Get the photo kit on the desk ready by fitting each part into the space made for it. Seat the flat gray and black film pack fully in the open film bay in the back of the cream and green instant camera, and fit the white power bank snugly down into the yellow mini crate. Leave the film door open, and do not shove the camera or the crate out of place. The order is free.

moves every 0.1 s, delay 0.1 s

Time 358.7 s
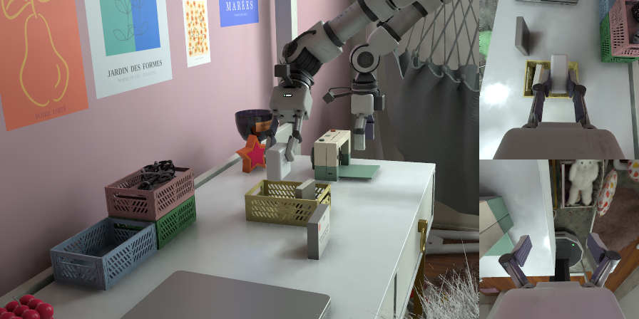C516 R578592592500600500543500590096e640491583 L517572502472571435408500540029e595497508

L501538499
L502531500
L502521500
L502511500
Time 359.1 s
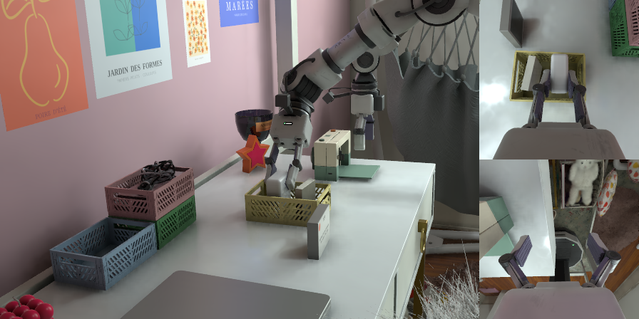C516 R577592592500600500543500590096e640491583 L516586502472571435408500540029e594508509

L502504500
hold
hold
L502500500500500500512
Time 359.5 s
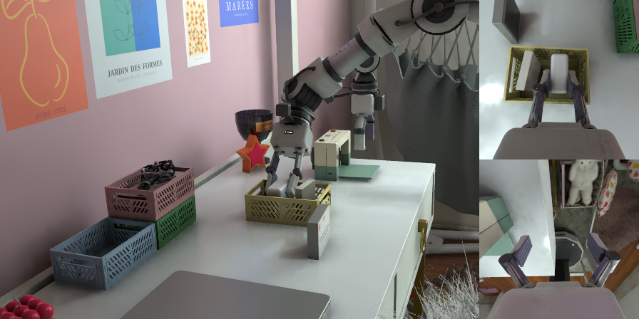C516 R577592592500600500543500590096e640491583 L517588502472571435408500540029e594509509

hold
hold
hold
L502497500
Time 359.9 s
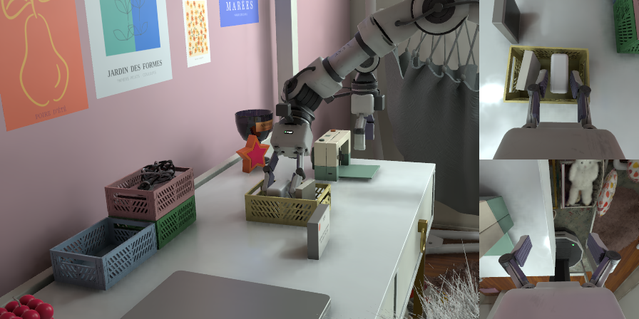C516 R577592592500600500543500590096e640491583 L517588502472571435408500540041e594509509

L503487501
L504475502
L505466499504500499500
L506467492508500496500
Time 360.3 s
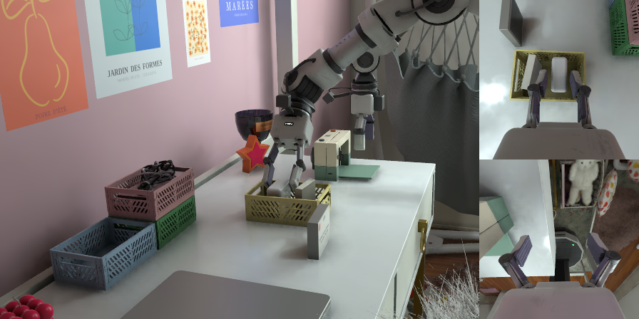C516 R577592592500600500543500590096e640491583 L517580502472572436408499540041e594500508

L506477482513500494500
R501500500 L507489475517499492500
L507495471519499491500
L506496470520499490500
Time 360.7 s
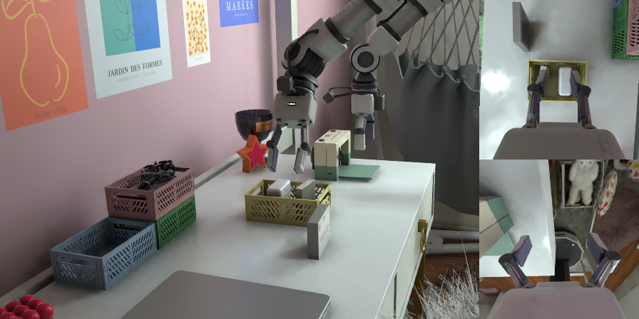C516 R577592592500600500543500590096e640491583 L519574494478585452408499540041e593485497

L507496470520499491500
L507497471520499491500
L507497471519499491500
L506496471519499490500
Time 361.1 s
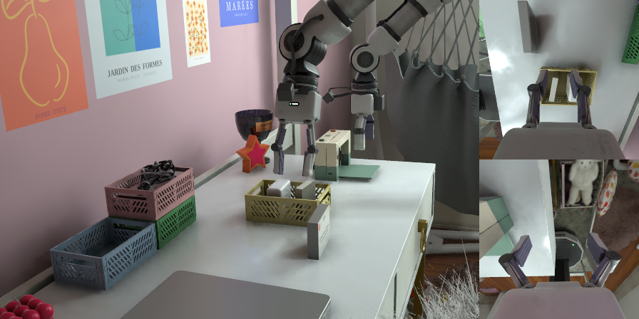C516 R577592592500600500543500590096e640491583 L522573483489597477408499539041e592477479

L506496471519499491500
L507496471520499491500
L507496471520499491500
L507495471520499491500
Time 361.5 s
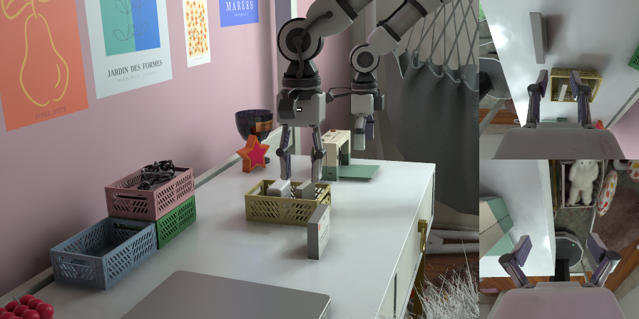C516 R577592592500600500543500590096e640491583 L524571472500600503407499537041e592477461

L507495471520499491500
L507496471519499491500
L506499473519500490500
L506503477518500491500
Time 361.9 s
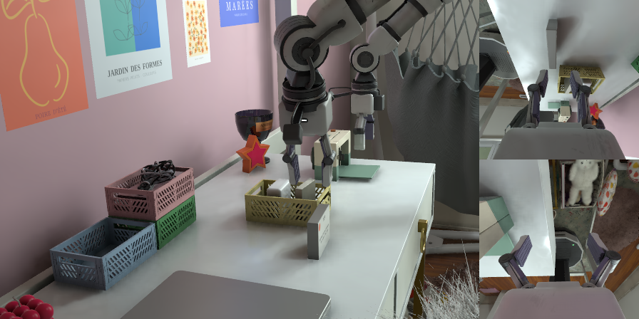C516 R577592592500600500543500590096e640491584 L526570461510595529407499536041e592484447

L505511484512500494500
L504517489
L503514496
L502507499500500500500
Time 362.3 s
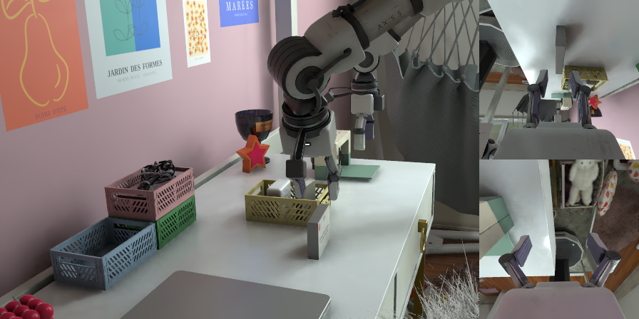C516 R577592592500600500543500590096e640491584 L527575456515591539407500536041e591492443

hold
L502500500
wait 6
L502500501
hold
hold
L503507503500500500515
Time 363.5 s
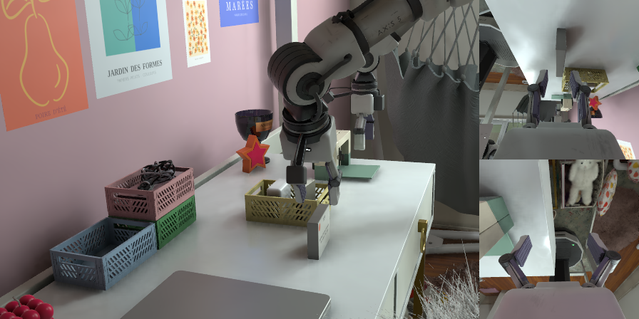C516 R577592592500600500543500590096e640491584 L527575456515591539407500536041e591493444

L503515504
L504523506
L503524506
L504522506
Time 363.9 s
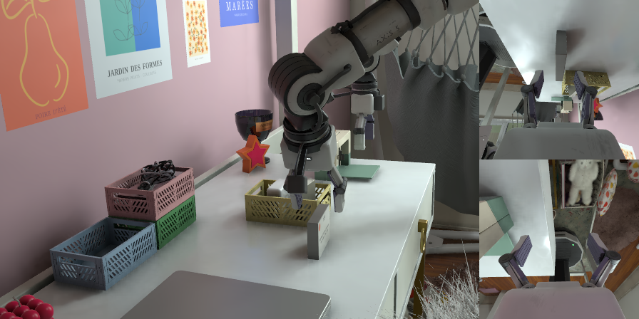C516 R577592592500600500543500590096e640491584 L528581458516591539407500536056e589497446

L503517504500499501500
L503510502
L502504501
hold
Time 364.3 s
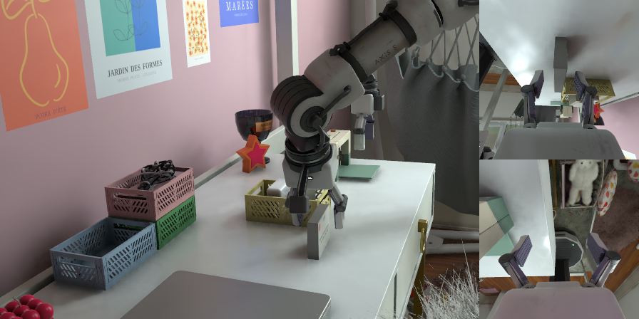C516 R577592592500600500543500590096e640491584 L528587459515591540406500535056e589499446

hold
hold
L502500500500500500460
L502499500500500500460
L502499500500500500461
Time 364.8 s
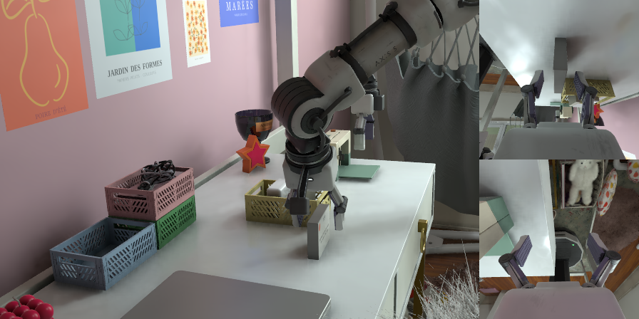C516 R577592592500600500543500590096e640491584 L528587459515591540406500535046e589500446

hold
hold
L502500501
L502494501500500500496
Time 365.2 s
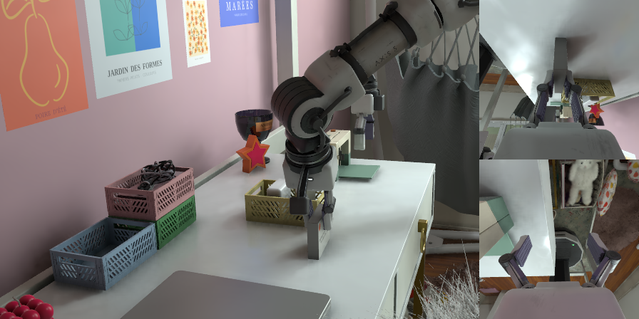C516 R577592592500600500543500590096e640491584 L528587459515591540406500535018e589499446

L502482501
L504468506
L509458515
L515461528500501500500
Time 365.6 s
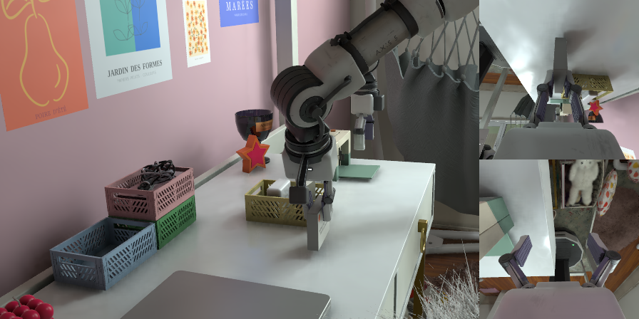C516 R577592592500600500543500590096e640491584 L528579460515591540406500535017e591490445

L521474542500502500500
L524488551
L526496555500502499500
L527498556
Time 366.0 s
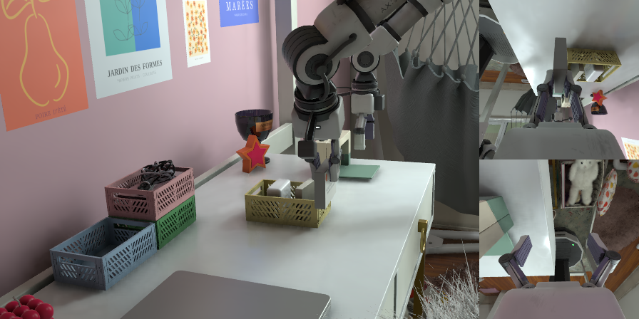C516 R577592592500600500543500590096e640491584 L535570476515591539407500537017e594477450

L527499556
L527498556500501500500
L526498555
L526498555501502499500
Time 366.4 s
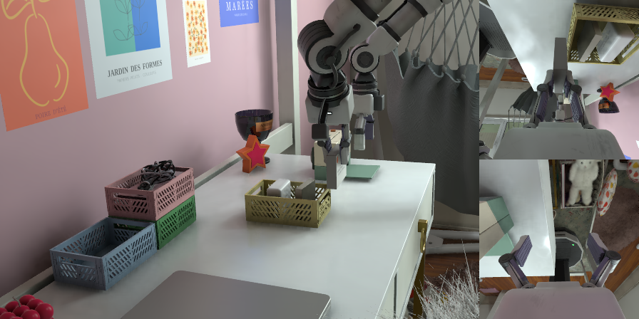C516 R577592592500600500543500590096e640491583 L544570498516591538408501538017e595470464

L526499556
L526500557
L526499556501501500500
L527499557501502500500
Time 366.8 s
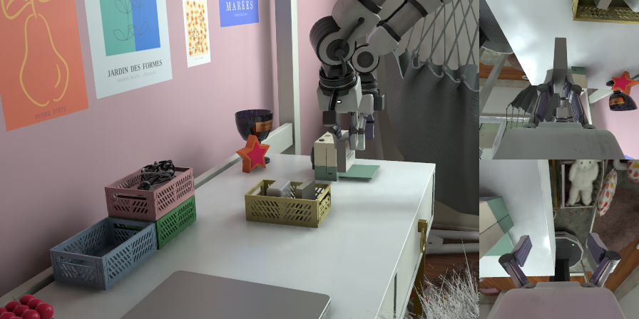C516 R577592592500600500543500590096e640491583 L552569519517591538408501540017e598466481

L527499556
L526500556501501499500
L526502556501501499500
L524511552
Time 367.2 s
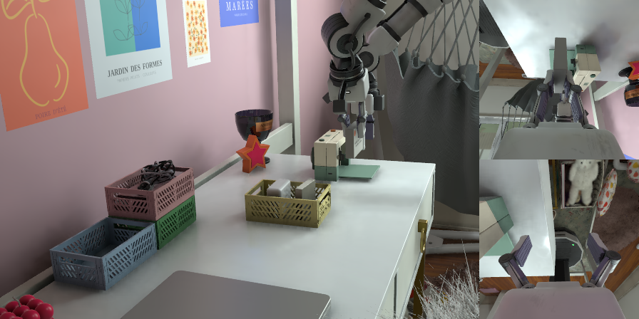C516 R577592592500600500543500590096e640491583 L561568540518591537409501541017e603464499

L520526543501501500500
L514534529501501500500
L507533515
L503524505
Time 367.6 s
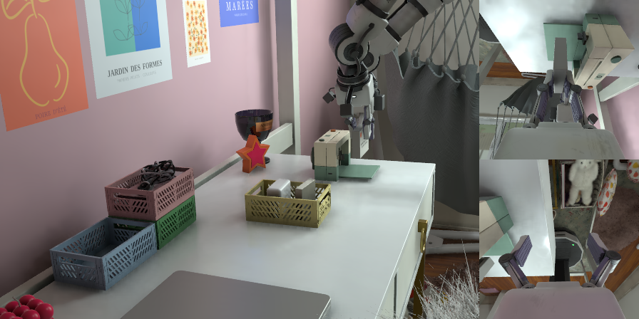C516 R577592593500600500543500590096e640491583 L567577555519591537410502543017e605472511

L501513501
hold
hold
hold
